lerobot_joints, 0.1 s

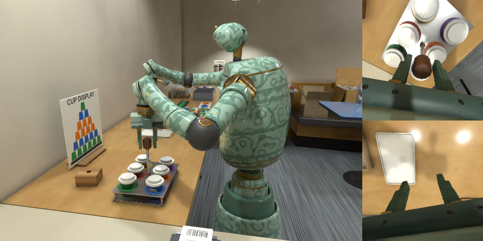R joints 91 25 -66 88 135 -140 99, 541 -130 197, 0 0 -100, -24 97 0, 55. L joints 52 70 -29 122 140 -143 -150, 405 367 167, 1 0 -100, -93 -38 -1, 42. Torso joints 273. Base. Camera 113 1218 518, 18 -94 -28, -98 -19 -1
{"right_j1.pos": 91.0, "right_j2.pos": 25.2, "right_j3.pos": -66.2, "right_j4.pos": 87.9, "right_j5.pos": 134.6, "right_j6.pos": -140.4, "right_j7.pos": 99.4, "right_grip.pos": 50, "left_j1.pos": 52.2, "left_j2.pos": 69.5, "left_j3.pos": -28.8, "left_j4.pos": 121.5, "left_j5.pos": 140.1, "left_j6.pos": -142.6, "left_j7.pos": -149.6, "left_grip.pos": 38, "t1.pos": 272.7, "forward.pos": 0.0, "left.pos": 0.0, "turn_left.pos": 0.0}

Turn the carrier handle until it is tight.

{"right_j1.pos": 91.0, "right_j2.pos": 25.2, "right_j3.pos": -66.2, "right_j4.pos": 87.9, "right_j5.pos": 134.7, "right_j6.pos": -140.4, "right_j7.pos": 99.5, "right_grip.pos": 50, "left_j1.pos": 54.2, "left_j2.pos": 70.6, "left_j3.pos": -31.6, "left_j4.pos": 121.5, "left_j5.pos": 138.6, "left_j6.pos": -139.8, "left_j7.pos": -140.1, "left_grip.pos": 38, "t1.pos": 272.7, "forward.pos": 0.2, "left.pos": -0.1, "turn_left.pos": 0.0}
